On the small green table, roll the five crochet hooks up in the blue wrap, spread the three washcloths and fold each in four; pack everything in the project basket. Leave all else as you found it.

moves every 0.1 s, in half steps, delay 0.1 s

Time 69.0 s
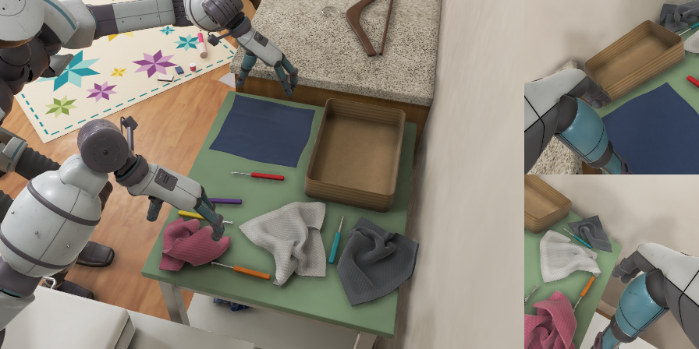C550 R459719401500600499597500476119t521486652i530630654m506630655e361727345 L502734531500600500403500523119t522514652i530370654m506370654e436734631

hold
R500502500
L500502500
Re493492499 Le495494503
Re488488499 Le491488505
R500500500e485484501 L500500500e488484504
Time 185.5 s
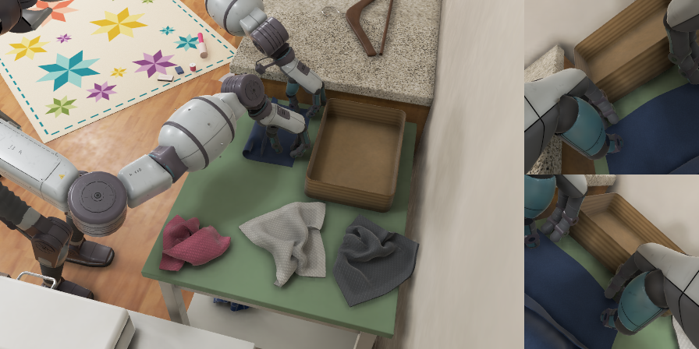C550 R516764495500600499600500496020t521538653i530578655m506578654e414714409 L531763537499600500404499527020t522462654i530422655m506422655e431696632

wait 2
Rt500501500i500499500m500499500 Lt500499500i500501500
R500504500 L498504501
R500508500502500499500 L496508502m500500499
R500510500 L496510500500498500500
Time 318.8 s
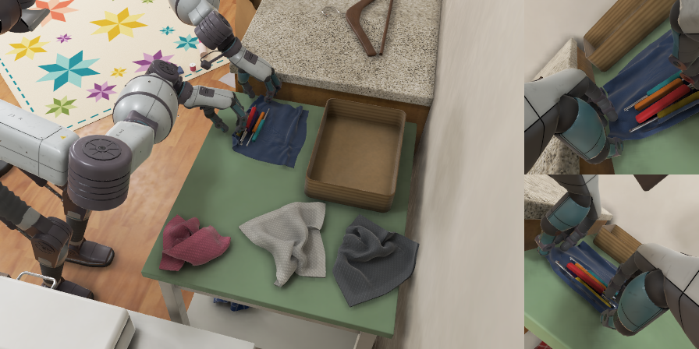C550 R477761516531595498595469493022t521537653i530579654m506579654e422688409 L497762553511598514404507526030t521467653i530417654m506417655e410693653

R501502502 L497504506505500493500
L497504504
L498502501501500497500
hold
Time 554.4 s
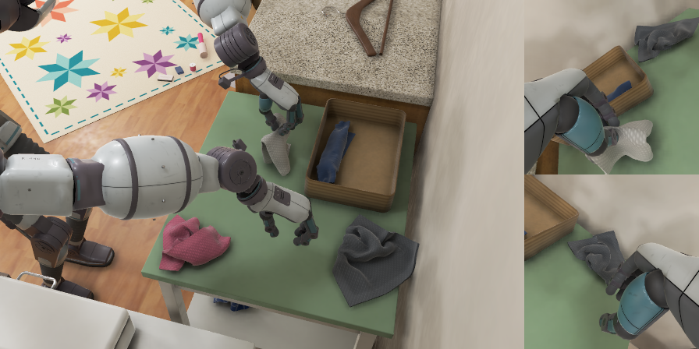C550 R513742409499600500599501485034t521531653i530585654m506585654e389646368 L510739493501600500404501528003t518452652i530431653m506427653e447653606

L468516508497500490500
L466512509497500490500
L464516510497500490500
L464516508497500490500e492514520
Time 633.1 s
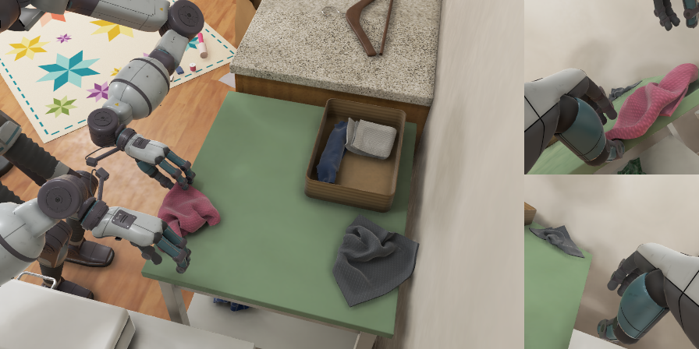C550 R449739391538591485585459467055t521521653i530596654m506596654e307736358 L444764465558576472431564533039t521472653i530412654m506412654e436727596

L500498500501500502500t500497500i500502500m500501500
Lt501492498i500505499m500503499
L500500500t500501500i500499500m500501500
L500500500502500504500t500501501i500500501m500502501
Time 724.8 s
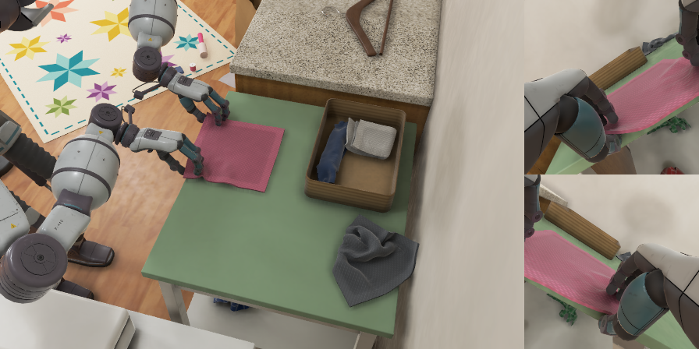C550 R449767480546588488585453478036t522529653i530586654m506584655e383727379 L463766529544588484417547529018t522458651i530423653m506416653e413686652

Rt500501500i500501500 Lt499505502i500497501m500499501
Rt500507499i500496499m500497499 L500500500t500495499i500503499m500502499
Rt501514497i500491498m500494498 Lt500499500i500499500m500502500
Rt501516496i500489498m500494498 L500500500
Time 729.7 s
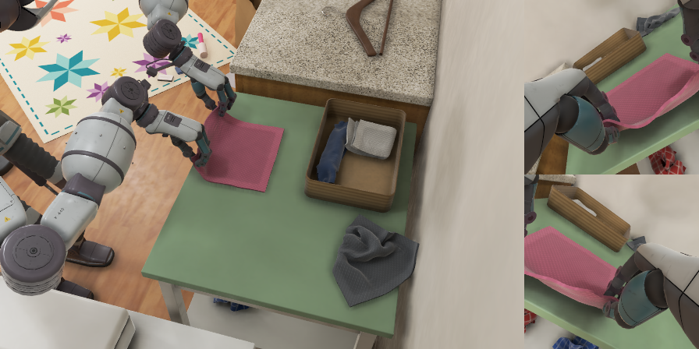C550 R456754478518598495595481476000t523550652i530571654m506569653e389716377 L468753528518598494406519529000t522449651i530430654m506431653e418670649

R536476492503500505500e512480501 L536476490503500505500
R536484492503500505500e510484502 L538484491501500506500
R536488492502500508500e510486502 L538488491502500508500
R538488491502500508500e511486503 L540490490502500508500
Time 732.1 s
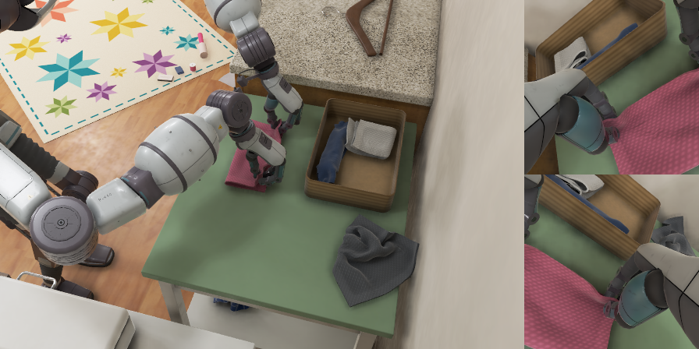C550 R498762468480598505595521476000t522550652i530570654m506568652e403709390 L511761518481598506407480529000t522449651i530430654m507432652e443663617

R502502499 L502502499500500500500
L500500500
hold
hold
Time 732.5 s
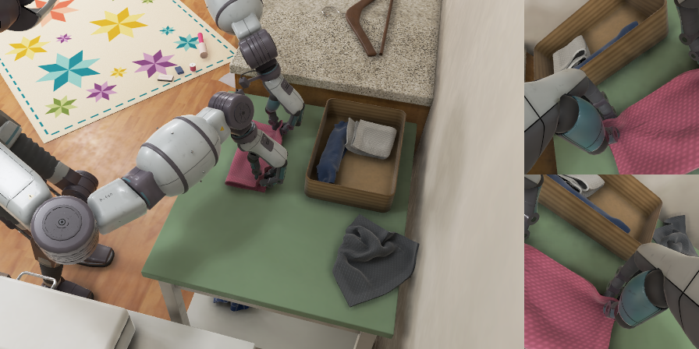C550 R499762468480598505595521476000t522550652i530570654m506568652e404710390 L512762518480598506407479529000t522449651i530430654m507432652e443664617

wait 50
R504500500500502500500 L505500497
R506500499 L508500494
L504500495
R498502501 L497502499
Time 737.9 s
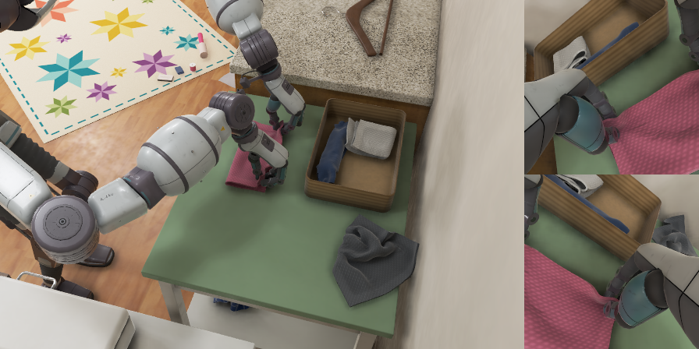C550 R500762468480598505595521475000t522550652i530570654m506568652e404710390 L512762517480598506407479529000t522449651i530430654m507432652e444664616

Rt501509497i499493497m500499500 L496502502t501493498i499507498m499500500
R500502500t500499500i499498499m500503501 L501502502t500502501i499501500m499497502e501492497
R504502500t500490502i500505501m500508502 L504502500t499511502i500494501m500492502e501494497
R506502499t500492502i500502501m500505502 L507500496t500508502i500497501m500495502
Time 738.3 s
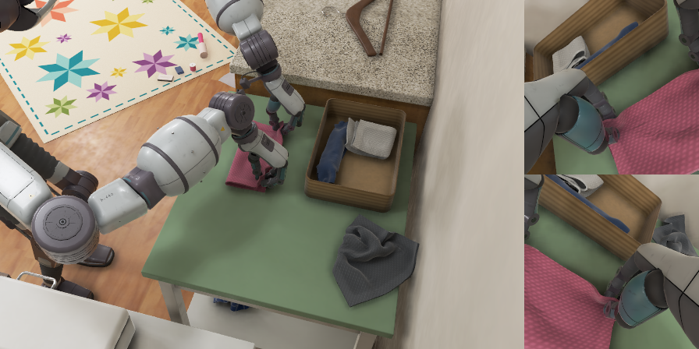C550 R499763468480598505595521475000t522550652i530570654m506568653e404710390 L512762517480598506407479529000t522449651i530430654m506432652e444663616

R506500499t500490501i500506501m500506501 L505502497t500510501i500494500m500495500
R508498498t500497500i500502500m500501500 L506498499t500503500i500499500m500499500
Rt500496500i500504500m500504500 L506498499t500504500i500496500m500496500
R505500497t500499500i500501500m500501500 L506498499t500501500i500498500m500499500
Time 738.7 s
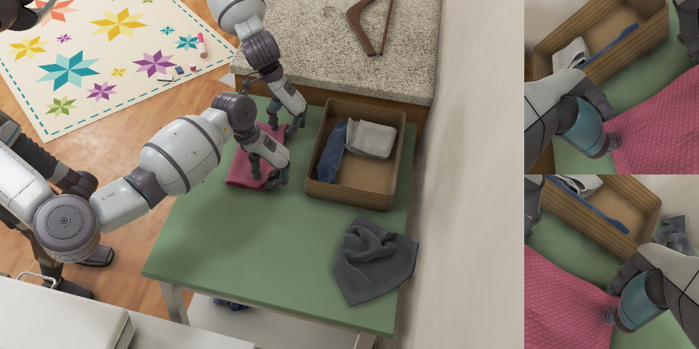C550 R501763468480598505595521475015t521540653i530575655m506576654e404710391 L514762517480598506407479529015t521460653i530425655m506424654e444663615

R506498499t500496500i500504500m500504500 L505498497t500504500i500495500m500496500
R508496498t500499500i500501500m500501500 L506498499t500501500i500499500m500499500
R506496499t500496500i500504500m500504500 L508496498t500504500i500496500m500496500
R506496499t500499500i500501500m500501500 L508494498t500502500i500499500m500498500
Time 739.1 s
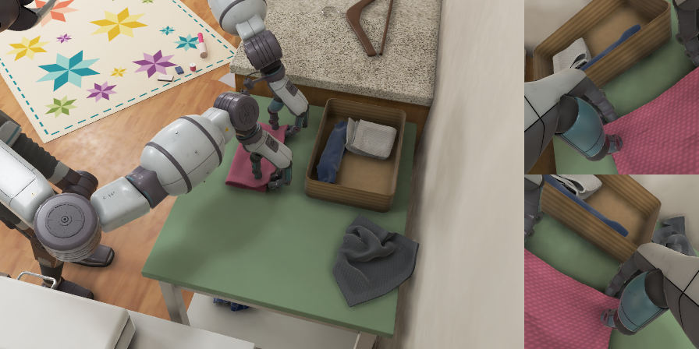C550 R502762467480598505595521475021t521537653i530579655m506579654e405709392 L515762516480598506407479529021t521463653i530421655m506421654e445664614

R508490498t500496500i500504500m500504500 L509490495t500505500i500495500m500495500
R512486496t500499500i500501500m500501500 L510486497t500502500i500499500m500499500
R512482496t500496500i500504500m500504500 L512480496t500504500i500496500m500496500
R512478498t500499500i500501500m500501500e510482502 L512478496t500501500i500499500m500499500
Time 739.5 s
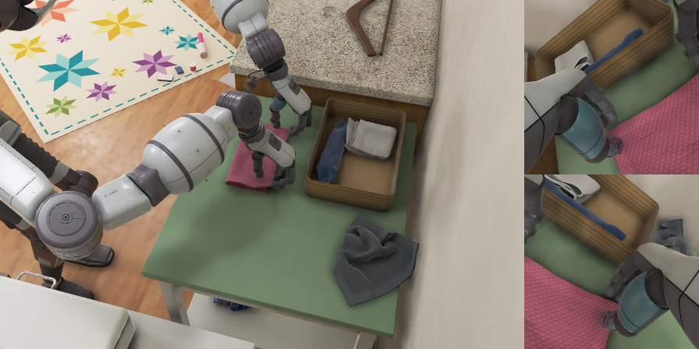C550 R504760467480598505595521475027t521534653i530582655m506582655e406708392 L517760516480598506407479529029t521467653i530417655m506417654e445663613

R512476498t500496500i500504500m500504500 L512478496t500505500i500495500m500495500
R512480496t500493500i500506500m500506500 L512482498t500507500i500493500m500493500e502488495
Rt500490500i500510500m500509500 L508490498t501510500i500490500m500490500e502490495
R504498498t501490500i500510500m500510500 Lt501509500i500492500m500492500
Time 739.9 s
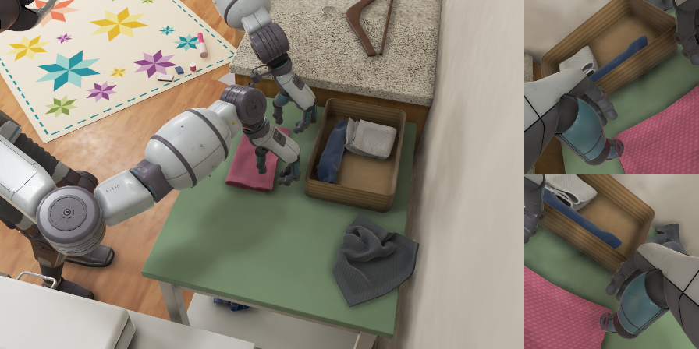C550 R507756466480598505595521475036t521530653i530586655m506586655e407705393 L519755515480598506407479529038t521471653i530413655m506412654e445661612

hold
R500500500
Lt500501500
R499498498499500498500t500506500i500496500m500497500 L498498501t500501500i500498500m500498500
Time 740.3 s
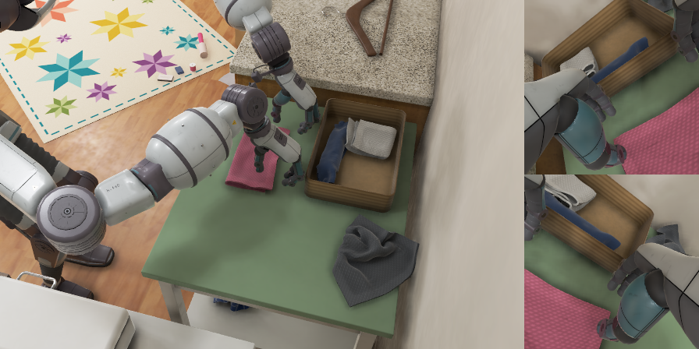C550 R507756466480598505595521475055t522521653i530596655m506596655e407705393 L520755515480598506407479529055t522480653i530405655m506404654e445661612

R498496492i500495500m500495500 L495496498499504498500t500505500i500495500m500495500
R492494481497500495500i500494500m500495500 L488494495497508495500t500507500i500493500m500493500
R485490467498500492500t500499500i500499500m500499500 L479490491495516491500i500494500
R478486455498500488500t500504499i500497499m500499499 L470486486494522489500t500501500i500499500m500499500
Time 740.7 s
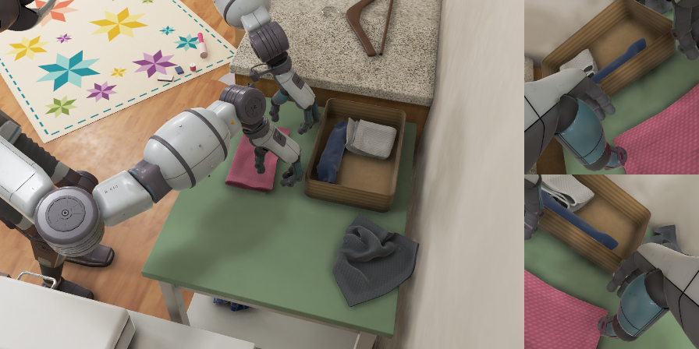C550 R506755464482598504595519475045t522526653i530591655m506592655e406705391 L519754515482598506407481532063t522484653i530400655m506400654e445661613

R475482445497500486500t500499500i500499500m500499500 L466486482494526489500t500502500i500498500m500498500
R475482441497500486500t500501500m500499500e453492441 L467490481495530491500t500505500i500495500m500495500e488496520
R476482438496500484500t500507499i500495499m500497500 L475496484494534494500t500509500i500491500m500491500e491496516
R480482436496500484500t500501500i500498500m500498500 L484500488496534497500t500511500i500490500m500490500
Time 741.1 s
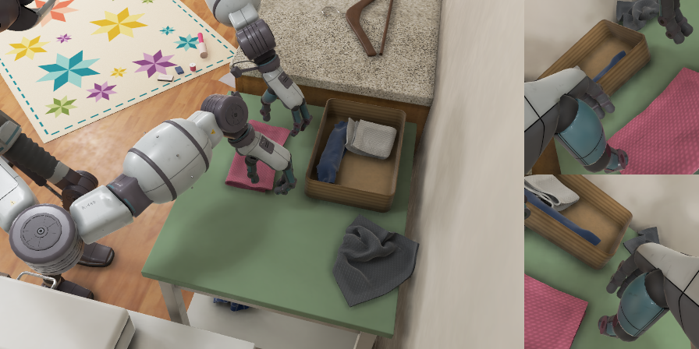C550 R502752453492600502596509475043t522527653i530589655m506590654e397704380 L512752511491599505414490550071t521488653i530396655m506396654e442661618

R486484435494498485500t500503500i500496500m500495500 L486504487496534500500t500511500i500490500m500489500
R497486434494498485500t500498500i500501500m500501500 L485504485496534500500t500508500i500493500
R507488433496500484500t500506499i500497499m500499499 L485502485496534500500
R512492433498500483500t500500501i500499500m500498500 L485502485497534499500
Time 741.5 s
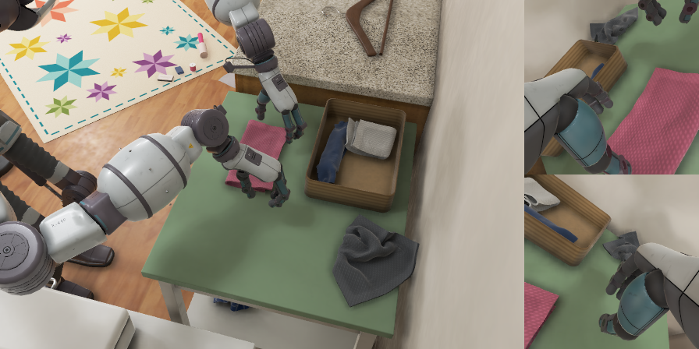C550 R499748439504600498597496476036t522530653i530585654m506587654e387703369 L509752508494600504429493570097t521501653i530383655m506383655e441662620

R513494434496498484500t500501500i500500501m500499500e460494467 L485504485496534497500e500508500
R514492433496498484500t500507499i500495500m500497500e460490467 L484504486495532498500
R514490433496500484500t500501500i500499500m500499500e462494471 L484502486496532500500
R514492433498500483500t500502500i500498499e459502474 L484502486497534499500
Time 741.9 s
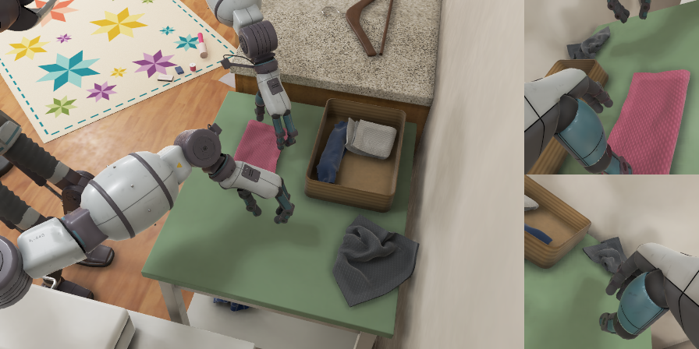C550 R503746425516599495596484477032t522533653i530584655m506586654e378702362 L506752505497600503449496586100t521502653i530382655m506382654e441664620

R516492437497498481500t499496501i500502501m500499501e463500477 L485502485497534499500
R521492437495498482500t500498501i500501501 L485504485497534499500
R531496443497500486500t500501500i500499500 L485506485497534499500
R543498450498500488500t500500501i500499500m500499500 L486504487496534500500
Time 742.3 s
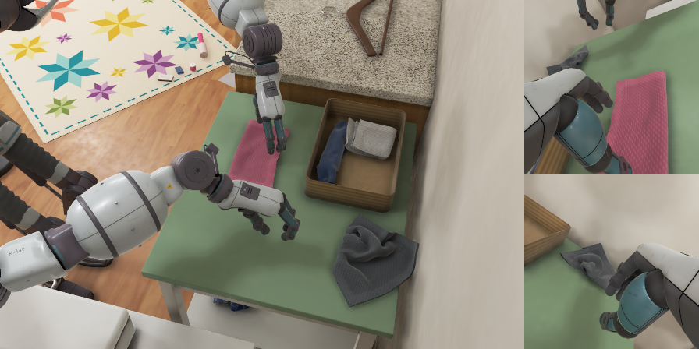C550 R507744411528596493593471478031t521533653i530584655m506584655e371702357 L503753502499600502472498596100t521502653i530382655m506382654e442668619

R553500458498500488500t500499500 L490506490496534500500
R555500464498500488500t500499500i500501500e516504512 L490510490497534499500e508524485
R556500465496500488500e521502514 L486520487499534498500e510522476
R555498464496500488500e521504514 L484524483500532500500e511524474
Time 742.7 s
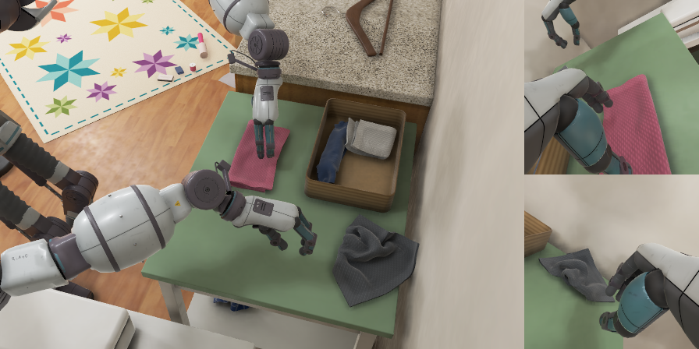C550 R516743402535593492591464479030t521533654i530583655m506584655e372703358 L500754499500600500494500600100t521502653i530382655m506382654e443675617

R549502469497500490500e519508515 L486528487501530502500e511526474
R540500474498500492500 L491520491500524500500
R527500483499500494500 L494514494500516500500
R516500492 L494510497500510500500
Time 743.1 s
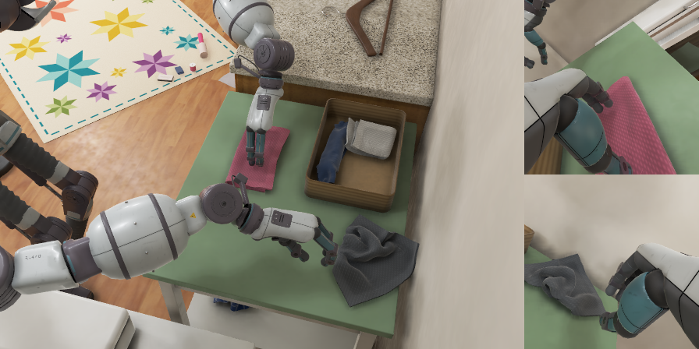C550 R528743394541591489588458480030t521533653i530583655m506583655e376704361 L497759496500600499519501598100t521502653i530382655m506382654e445679612

hold
hold
hold
hold
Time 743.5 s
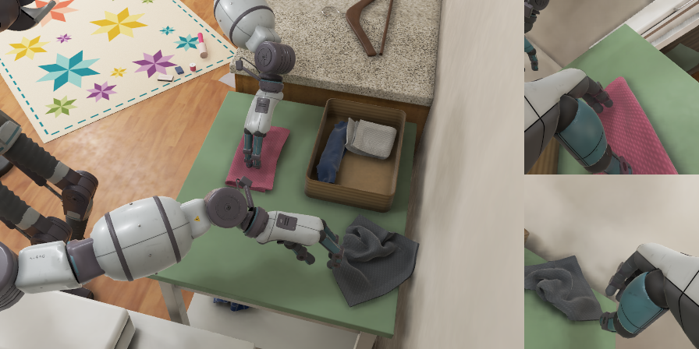C550 R530743393543590489588456480030t521533653i530583655m506583655e377704362 L496760496500600499523501597100t521502653i530382655m506382654e446681611

L503504501503500501500
L503508501
L500510500
L499510498
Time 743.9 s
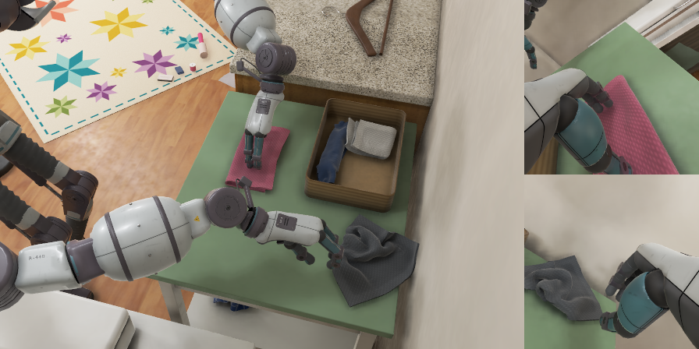C550 R530743393543590489588456480030t521533653i530583655m506583655e377704362 L497762496500600500523500597100t521502653i530382655m506382654e446681610

L499510498
L500508500
hold
hold
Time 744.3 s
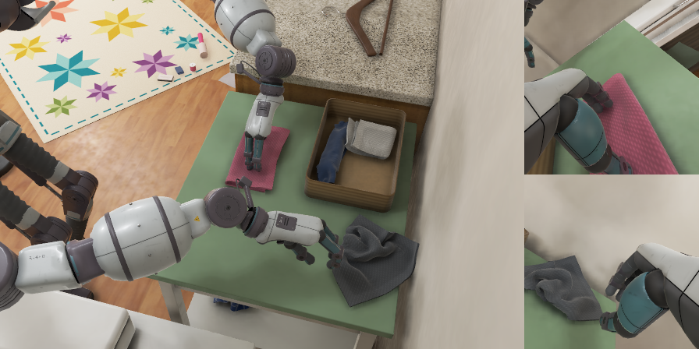C550 R530743393543590489588456480030t521533653i530583655m506583655e377704362 L497763496500600500523500597100t521502653i530382655m506382654e446682610

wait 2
L500502500
L500504500
L500504500
L500504500500496500500
L500504500500490500500
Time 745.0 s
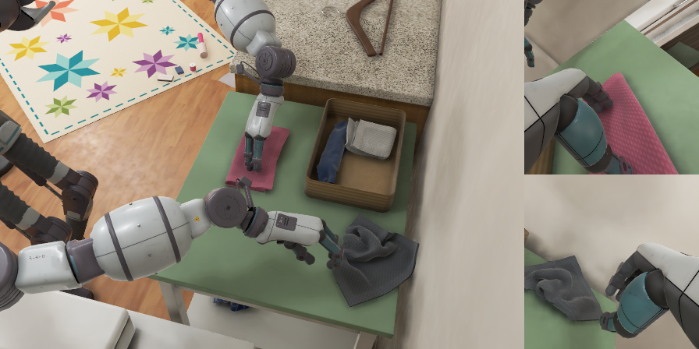C550 R530743393543590489588456480030t521533653i530583655m506583655e377704362 L497764496500600500523500597100t521502653i530382655m506382654e446682610

L500504500500486500500
L500504500500484500500
L501504502500480500500
L501502502500478500500
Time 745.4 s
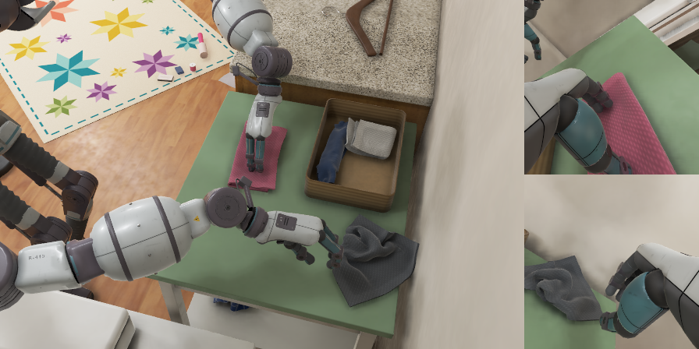C550 R530743393543590489588456480030t521533653i530583655m506583655e377704362 L497764496500600500514500599100t521502653i530382655m506382654e445682612

L500502500500476500500i500499499
L500502500500474500500
L499504503500472500500
L497504504500470500500
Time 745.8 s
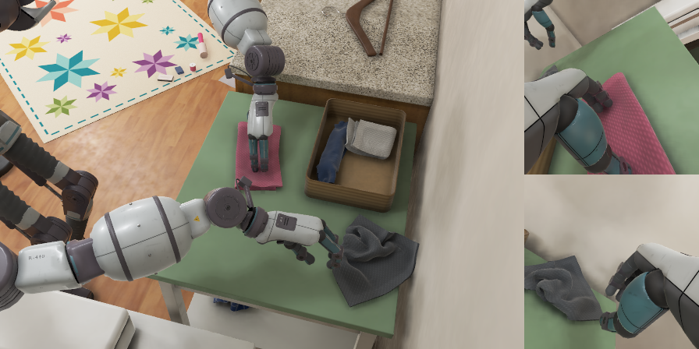C550 R530743393543590489588456480030t521533653i530583655m506583655e377704362 L497764496500600500494500600100t521502653i530382654m506381654e444680615

L496502505502468499500i499500500
L493502504502466499500t501500500
L491502505500466500500i499500501
L490502507500466500500i500500501
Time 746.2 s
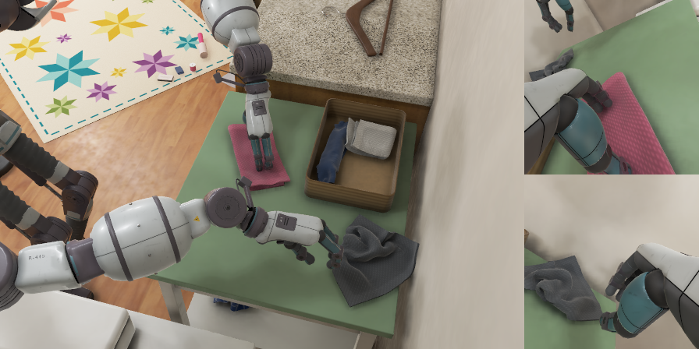C550 R530743393543590489588456480030t521533653i530583655m506583655e377704362 L496764496500600500471500596101t521502653i529381654m506381654e443675618

L489504508500464500500m500502501
L487504509502464499500
L485502510503464501500
L485504510503464501500t502500501i500501500m500502500
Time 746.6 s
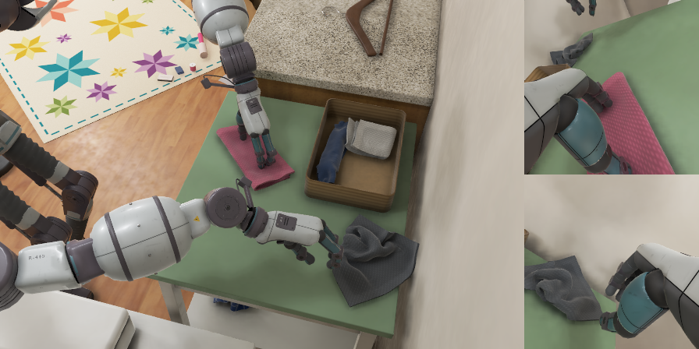C550 R530743393543590489588456480030t521533653i530583655m506583655e377704362 L493764498500600500450500587100t521502653i530381655m506381655e441672621

L485504510500464500500
L483504511500464500500
L482504512503464501500t500501500m500501500
L483504511503466501500t500496500i500503500m500502500
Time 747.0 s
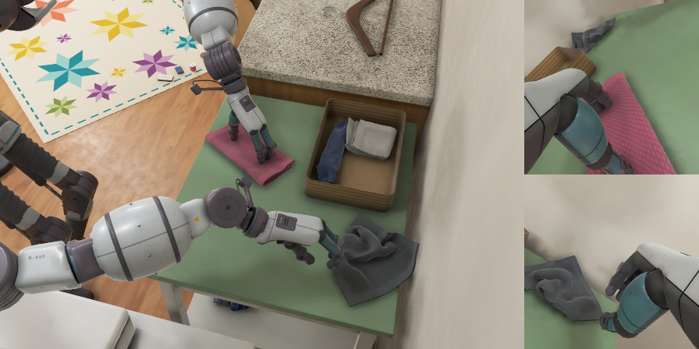C550 R530743393543590489588456480030t521533653i530583655m506583655e377704362 L490764500499600499427500568099t522502654i530382655m506382655e439676624

L483504511502468499500t500490501i500506501m500503500
L483504511502470499500t500487501i500508501m500505500
L483504511503472501500t500492500i500506500
L485504510503474501500t500498500i500502500
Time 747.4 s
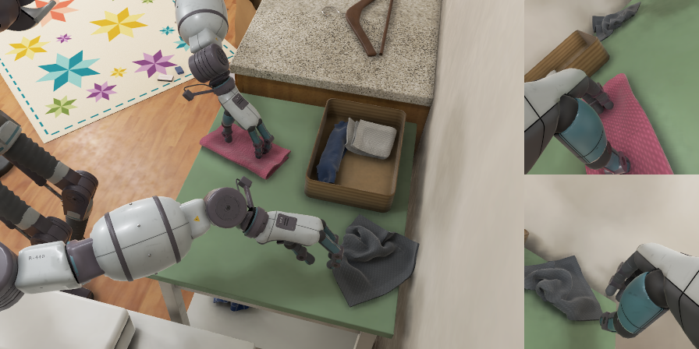C550 R530743393543590489588456480030t521533653i530583655m506583655e377704362 L486764502500600499413500550085t521492655i530388656m506385654e438680625

L484504508503476501500t501502499m500502500
L486504508503478501500m500503500
L486504508503480501500t500503499i500500499m500502500
L489504508501482502500
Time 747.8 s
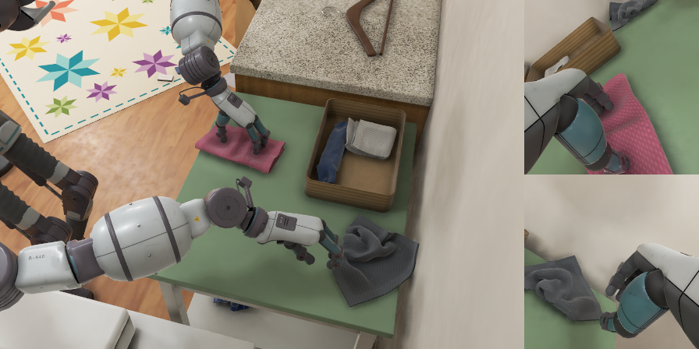C550 R530743393543590489588456480030t521533653i530583655m506583655e377704362 L483764504500600500406500535084t521492654i530388655m506387654e438682625

L490504507501486502500i500501500m500502500
L492504506503492501500m500503500
hold
L496504502i500501500
